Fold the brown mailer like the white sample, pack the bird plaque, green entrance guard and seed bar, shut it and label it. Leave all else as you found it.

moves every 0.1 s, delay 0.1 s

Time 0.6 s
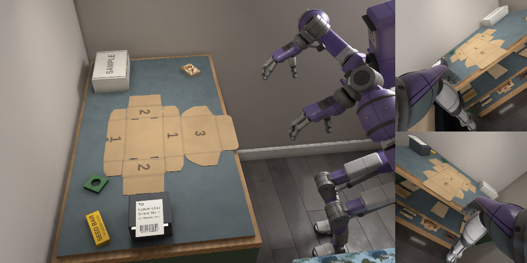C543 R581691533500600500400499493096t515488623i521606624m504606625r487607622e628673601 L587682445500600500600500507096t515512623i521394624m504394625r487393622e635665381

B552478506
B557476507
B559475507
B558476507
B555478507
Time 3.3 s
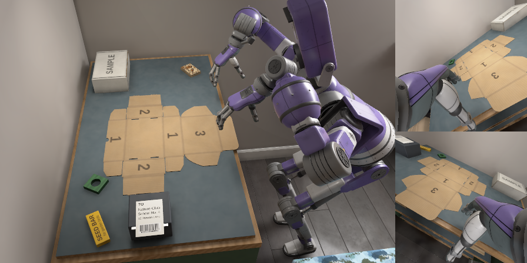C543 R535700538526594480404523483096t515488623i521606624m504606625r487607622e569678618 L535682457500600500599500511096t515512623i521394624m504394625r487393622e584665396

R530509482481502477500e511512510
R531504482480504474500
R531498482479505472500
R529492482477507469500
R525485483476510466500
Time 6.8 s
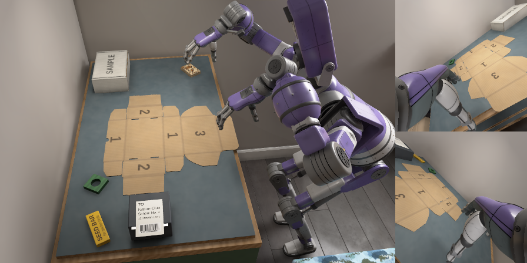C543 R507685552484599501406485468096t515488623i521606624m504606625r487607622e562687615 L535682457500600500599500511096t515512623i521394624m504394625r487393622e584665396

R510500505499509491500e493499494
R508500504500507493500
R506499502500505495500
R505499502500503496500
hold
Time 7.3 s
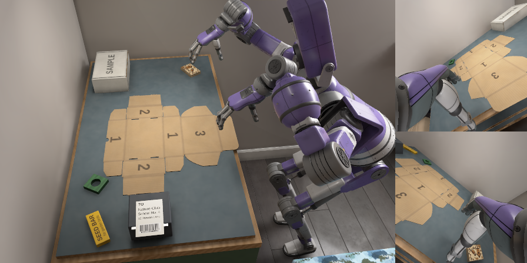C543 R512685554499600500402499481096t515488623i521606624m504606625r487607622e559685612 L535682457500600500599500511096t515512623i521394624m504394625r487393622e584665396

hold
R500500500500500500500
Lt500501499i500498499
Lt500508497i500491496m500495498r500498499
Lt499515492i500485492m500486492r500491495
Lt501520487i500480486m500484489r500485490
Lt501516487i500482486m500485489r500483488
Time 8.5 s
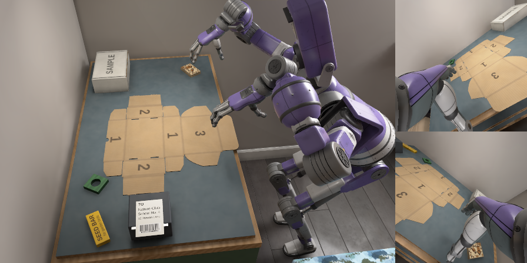C543 R513685554500600500402500481096t515488623i521606624m504606625r487607622e559685612 L535682457500600500599500511096t515536607i521371608m504371609r487371606e584665396

L483503497497500500500t500493506i500506504m500504502
L468505495495500499500t500499501i500501501m500501500
L452507492493500499500t500493505i500505503m500503502
L443509491491499500500t500502499i500498499m500499501e476500518
L440510490490499500500e475498522
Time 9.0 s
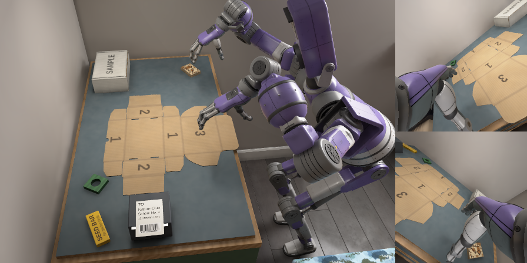C543 R513685554500600500402500481096t515488623i521606624m504606625r487607622e559685612 L521684455501600493599499511096t515532610i521375611m504373611r487372607e578666400

L437510489489500500500m500499499e473498526
L437511489490500500500t500501499e473501528
L437511489490499501500e472502532
L438510490490499501500e472502537
L440509490490500501500e472502542
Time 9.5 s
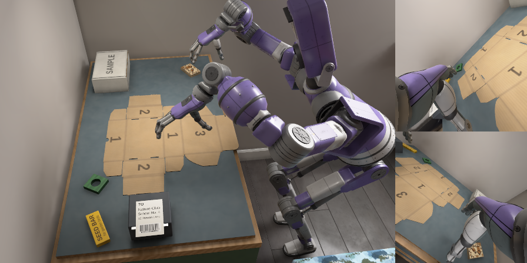C543 R513685554500600500402500481096t515488623i521606624m504606625r487607622e559685612 L488690449504597476599500513096t515533609i521373610m504373611r487372607e563666415

L445509491490500501500e475504545
L450514490491500501500
L458523487493500501500
L471534483495500501500
L486545481497500501500
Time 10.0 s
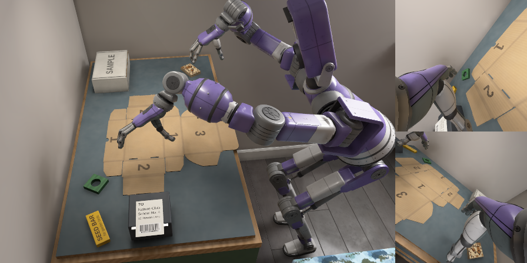C543 R513685554500600500402500481096t515488623i521606624m504606625r487607622e559685612 L460697442505592461599501513096t515533609i521373610m504373610r487372607e550670438

L496549481
L500539485
L501525491e502510487
L500511496e503502494
L500502499
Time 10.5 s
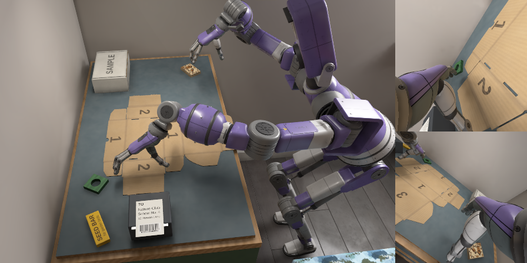C543 R513685554500600500402500481096t515488623i521606624m504606625r487607622e559685612 L457718434504591458599502513096t515533609i521373610m504373610r487372607e550681432

hold
hold
L500504499
L500509497
L500514496
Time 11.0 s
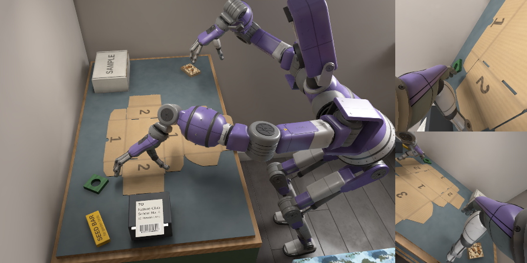C543 R513685554500600500402500481096t515488623i521606624m504606625r487607622e559685612 L457720434504591458599502513096t515533609i521373610m504373610r487372607e550681432

L500517497
L500514498
L500509499
L500504500
hold
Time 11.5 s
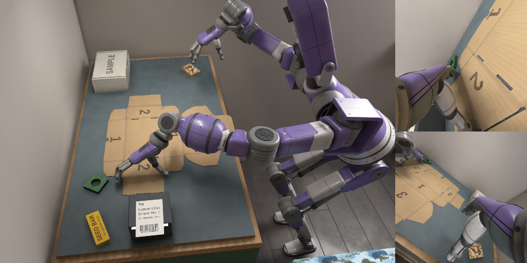C543 R513685554500600500402500481096t515488623i521606624m504606625r487607622e559685612 L457726432504591458599502513096t515533609i521373610m504373610r487372607e550684430

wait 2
L500501500
L500502500
L500503500
L500503500
L500503500
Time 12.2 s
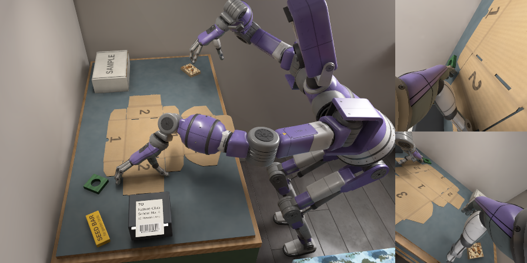C543 R513685554500600500402500481096t515488623i521606624m504606625r487607622e559685612 L457727432504591458599502513096t515533609i521373610m504373610r487372607e550685430

L500502500
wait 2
L500501500t500495505i500506505m500505505r500505504
L500502500m500510508
Li500507505m500505504r500505504
Li501508506m500505504r500505504
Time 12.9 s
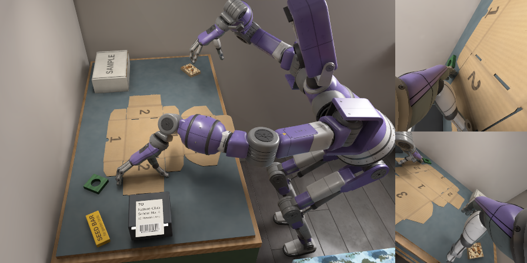C543 R513685554500600500402500481096t515488623i521606624m504606625r487607622e559685612 L457728432504591458599502513096t514532611i520375612m504377615r487376610e550685430

L500504499t502496502m500503502r500505504
Lt502495502
L501504499t502495503
hold
L500504499i501506503
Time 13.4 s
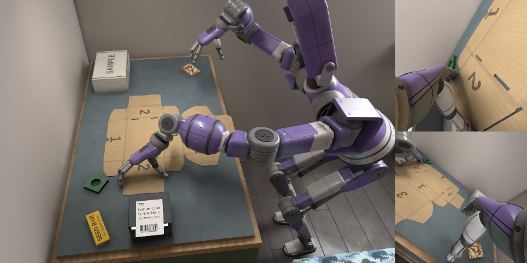C543 R513685554500600500402500481096t515488623i521606624m504606625r487607622e559685612 L457727433503591458599503513096t513530612i520377615m504382618r488382615e550685430

L500503499t502496503
Lt502495503
Lt502494503i501510505m500503501r500506504
Lt502495502r500507504
L500504499t502494502i501510505m500503501r500507504
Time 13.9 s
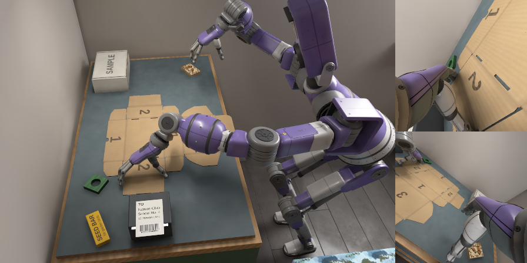C543 R513685554500600500402500481096t515488623i521606624m504606625r487607622e559685612 L457727433504591458599502513096t513527615i520379616m504383619r488383616e550685430

hold
hold
hold
L499506499t502498501
L498507498500502500500
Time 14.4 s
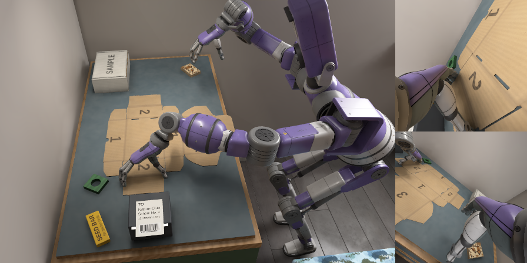C543 R513685554500600500402500481096t515488623i521606624m504606625r487607622e559685612 L457726433504591458599502514096t513523616i520380616m504385620r488390620e550685430

L498508498500506500500t503500500
L497508498500511500500t502501499i501509504
L497508498500516500500t500501499i502508504m500499500
L497508499500519500500t498500500i503507504
L497507502500520500500t496498501m501499500
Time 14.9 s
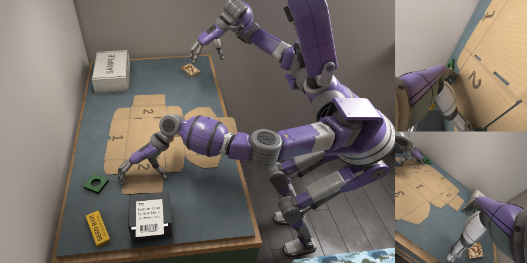C543 R513685554500600500402500481096t515488623i521606624m504606625r487607622e559685612 L456727433498591458600502500096t516526615i518381616m503386620r488390620e551685426

L497507505500520500500t497497501i504508504
L498508508500521500500
L499508510500521500500t500499500i504507503
L500508512500521499500t501500500
L500508514500520499500t502501500i503507504
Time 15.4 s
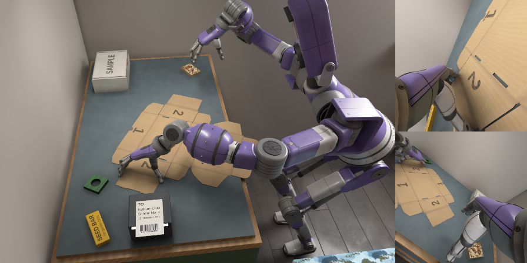C543 R513685554500600500402500481096t515488623i521606624m504606625r487607622e559685612 L455727436483591461594502465096t512525615i519380616m503385620r488390620e554688420

L501508517500520499500t502498501i503508504
L503508519500520499500t503495503i503509505m501501501
L505508522500520499500
L507509524500520499500t505498501i503508504
L508509525500520499500t506500500m500501500
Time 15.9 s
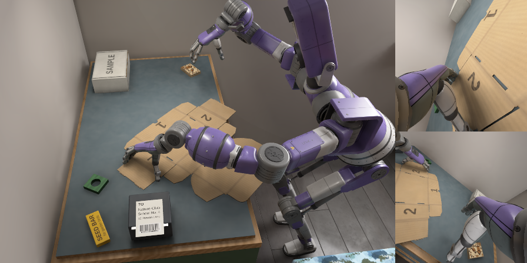C543 R513685554500600500402500481096t515488623i521606624m504606625r487607622e559685612 L455727445470590469576502435096t509524616i519380616m503385620r488390620e555690418

L509509526500520499500t507501499i503508504
L511508528500520499500t507501499
L514508529500520498500t506501499i503507503m501499500
L516509530500520498500
L518509532500520499500
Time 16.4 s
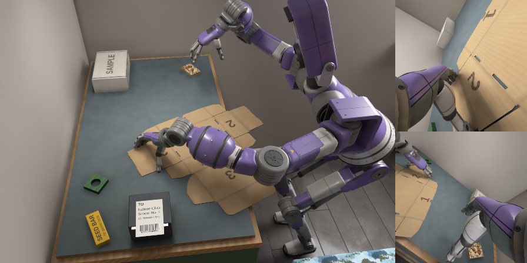C543 R513685554500600500402500481096t515488623i521606624m504606625r487607622e559685612 L460727459462590481548502413096t512526615i518380616m503386620r488390620e555693418

L520509532500520499500t504496502i504508504m501500500
L523509533499520498500t505494503m501501500
L525509533499520498500
L523509530500518498500t507497501i503509505m500502501
L520509524501514498500
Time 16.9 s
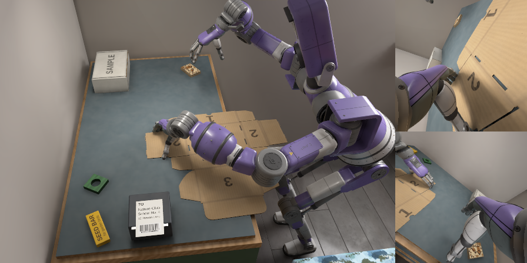C543 R513685554500600500402500481096t515488623i521606624m504606625r487607622e559685612 L471727476457590495515502401096t509523616i519379616m503385619r488390620e555696419

L514509517501509499500t509500500
Lt508501499i502509504m500501500
Lt507502499i502508504
L501509501500501498500m500499500
Lt506501500i503507503
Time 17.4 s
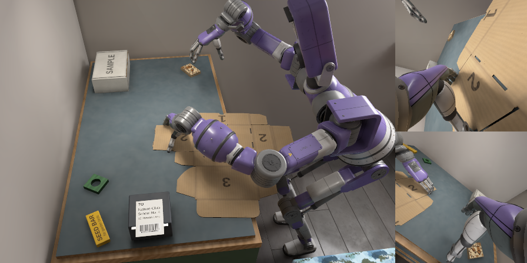C543 R513685554500600500402500481096t515488623i521606624m504606625r487607622e559685612 L477727483457590502502502400096t510524615i519380616m503386620r488390620e555698419

Lt507500500
L500502500500500500500t503500500i502503502m501500500
L501504500t500499500i500499500m500501500
L501505500499500499500t499501499i499499499m500499499r500499499
L501503500t500502499i500498499m500498499r500498499
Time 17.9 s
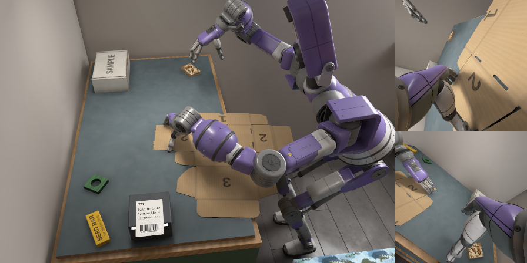C543 R513685554500600500402500481096t515488623i521606624m504606625r487607622e559685612 L477727483457590502501503400096t510525615i519379616m503385620r488390620e555698419

L500496500t501503498i501498498m501497498r500497498
L500488500t501504498i501497498m501497498r500496498
L502475500t503507495i501492493m501490493r500492494
L506463500t504505496i502495495r500488491
L507460500i502498497m501493495
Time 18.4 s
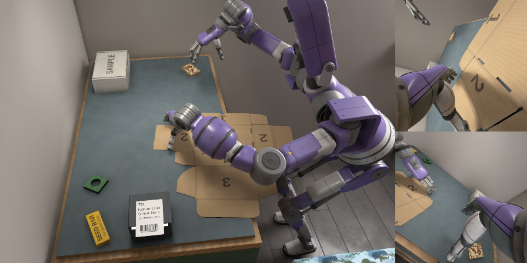C543 R513685554500600500402500481096t515488623i521606624m504606625r487607622e559685612 L477722483458591501501502400096t511531611i518374612m503380616r488385616e554695420

L505468500t502500500r500492494e500482501
L502480500i501501500e500486501
L501492500
Lt501500500
hold
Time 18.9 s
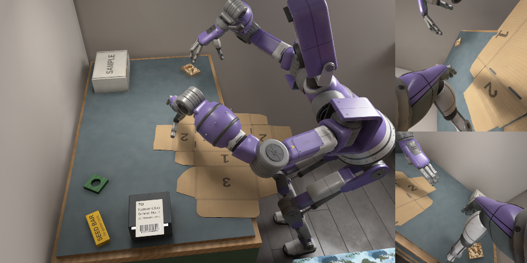C543 R513685554500600500402500481096t515488623i521606624m504606625r487607622e559685612 L480707483458591501501502400096t514533609i521373609m504373611r487373607e554688420

hold
R500499500 L500499500
R500494500e497498497 L500494500e499504504
R501487500e496494495 L500486500e498502508
R501481500e496489494 L501481500e499496509
R501477500e496485493 L501477500e499490510
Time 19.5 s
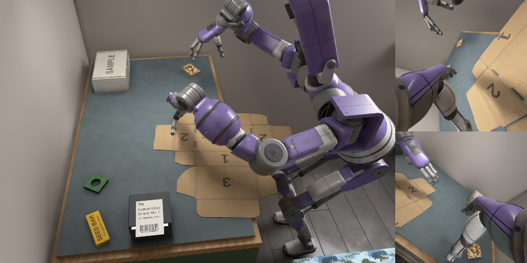C543 R513681554500600500402500481096t515488623i521606624m504606625r487607622e558684611 L480703483458591501501502400096t515534609i521373609m504373611r487372607e554688422

R500474500e496482493 L500474500e499487511
R500477500e498483494 L500477500500500501500e500486508
R500478500500500501500e499482496 L500479500e501485507
R500477500e499481496 L499477500e501482507
R500478500e499481496 L500478500e500482507
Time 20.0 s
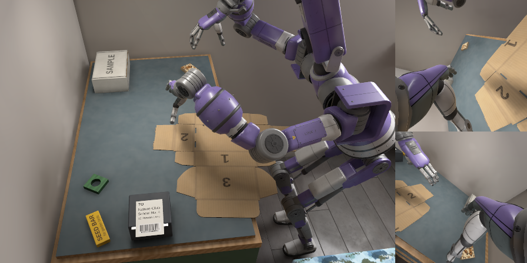C543 R513668554499600500402499481096t515488623i521606624m504606625r487607622e557674608 L480690483457590502501502400096t515534609i521373609m504373611r487372607e553681427

R499480500e500482496 L500480500e501483506
R500479500e500481496 L500479500e501482507
R500479500e500481497 L500479500e501482507
R500476500e500479496 L500476500e501480507
R500477500e500479496 L500478500e501480507
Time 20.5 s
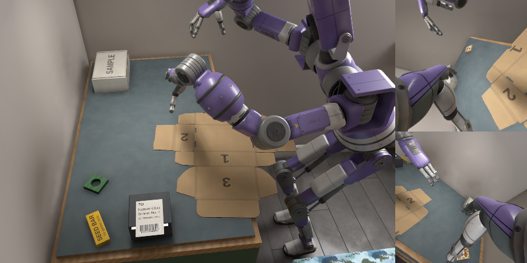C543 R513656555499600500402499481096t515488623i521606624m504606625r487607622e557664606 L480678483457590502501502400096t515534609i521373609m504373611r487372607e554671430

R500478499e500480496 L500477501e501479508
R499479500e500480496 L499478500e501480508
R499481500e501482497 L500482500e501483508
R499487500e504485500 L500489500500500499500e502486507
R499495500500500499500e503491501 Le501493506
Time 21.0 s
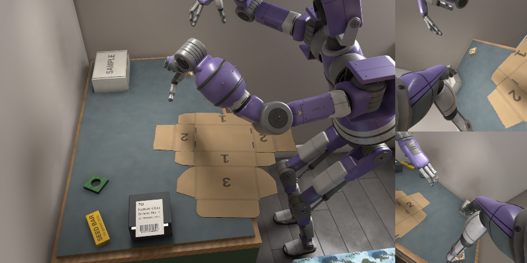C543 R513644554499600500402499481096t515488623i521606624m504606625r487607622e557654604 L480667483458591502501502400096t515534609i521373609m504373611r487372607e555661434

hold
R500501500
L500498500
hold
hold
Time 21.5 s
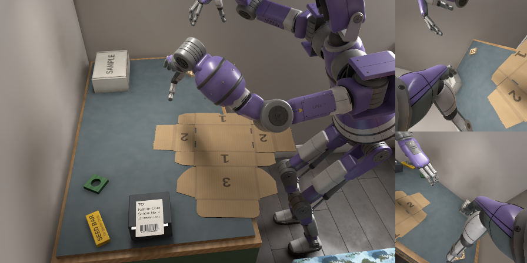C543 R513644554500600500402500481096t515488623i521606624m504606625r487607622e558652604 L480667483458591502501502400096t515534609i521373609m504373611r487372607e555659436

B496500500
B483500500
B468500500
B455500499
B451500499
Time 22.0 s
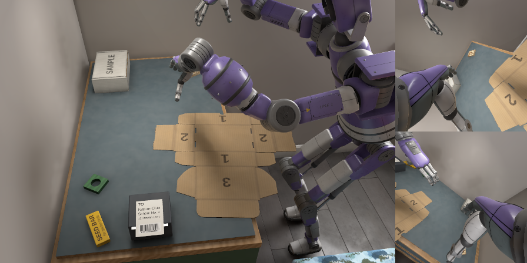C543 R521645555501600500402501481096t515488623i521606624m504606625r487607622e564652605 L488667484459591502501502400096t515534609i521373609m504373611r487372607e561659437

B458500500
B470500500
B488500500
hold
hold
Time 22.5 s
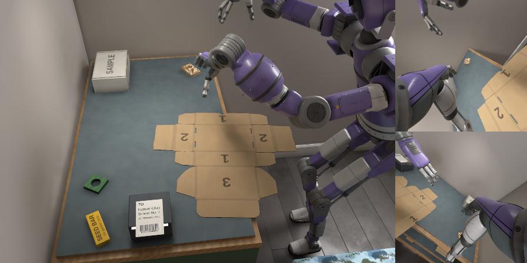C543 R539644558500600500402500482096t515488623i521606624m504606625r487607622e583652607 L506666487458591502501502400096t515534609i521373609m504373611r487372607e580659439

hold
hold
hold
hold
hold
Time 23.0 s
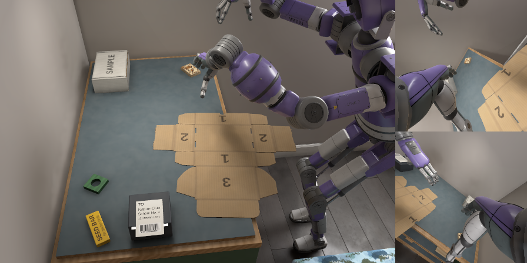C543 R538644557500600500402500482096t515488623i521606624m504606625r487607622e583652607 L505666486458591502501502400096t515534609i521373609m504373611r487372607e580659439

Lt505497502i500499500
Lt533476509i502495498m500495500r500498500
Lt558445503i504492495m500487499r499494498
Lt559415484i505489492m501482496r497491496
Lt526403464i504489490m501482492r496487492
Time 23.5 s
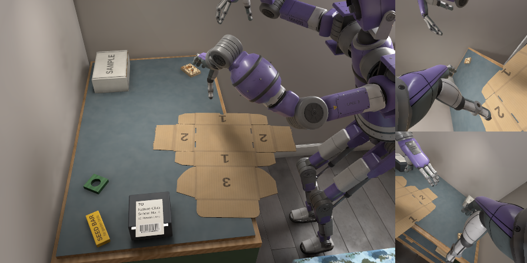C543 R538644557500600500402500482096t515488623i521606624m504606625r487607622e583652607 L505666486458591502501502400096t564496616i524366605m504362610r487368606e580659439

Lt486417460r496492495
Lt473453478
Lt480482494m500498499r499497498
Lt489494500
Rt505503501i500503499 Lt492496499
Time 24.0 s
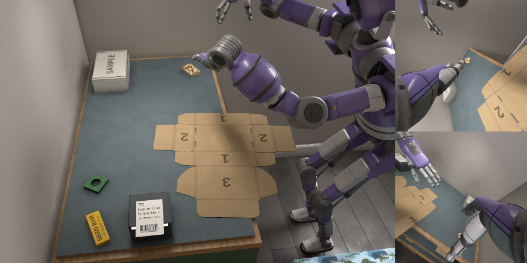C543 R538644557500600500402500482096t515488623i521606624m504606625r487607622e583652607 L505666486458591502501502400033t562399575i527357597m504346602r482355598e580659439

Rt534524502i501513494m500508499r500503499 Lm500500499
Rt556554489i503522488m500522495r499512496 Lt497499500m500499498
Rt551579468i505531477m500535486r497524488 Lm500500499
Rt513586454i504524480m500531484r496527484 Lm500500501
Rt484563463i502513488m501518487
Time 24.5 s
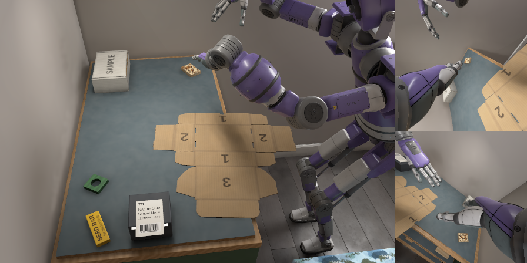C543 R538644557500600500402500482065t579555603i525633608m504637616r485626613e583652607 L505666486458591502501502400030t555396574i527357597m504346601r482355598e580659439

Ri501506494m501510491r498510492 Lm500501501
Rt486511495i501504496m500507493r499508492 Lm500499499
Rt493504498i501503496 Lm500498497
R499505497500498500500t497502499 L502505499502500499500m500498498
R497514492500495500500i500504495e504503505 L506514497507501498500m500498498
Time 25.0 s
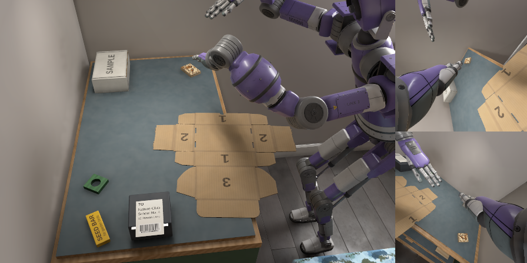C543 R538644557500600500402500481029t556603575i527642600m504653602r483644598e583652607 L505667486458591502501502400030t555396574i527357597m504346602r482355598e580659439

R493526485500490500500i500504496e510503512 L511529494513503497500
R490539477500485500500t501500500e508510509 L517544491520504495500
R489548471500482500500i500501498e502521501 L522551487523503494500
R489553469500480501500t501500500i500499501e499528496 L526554482524501494500
R492552469499480502500e500531495 L529549479523499496500
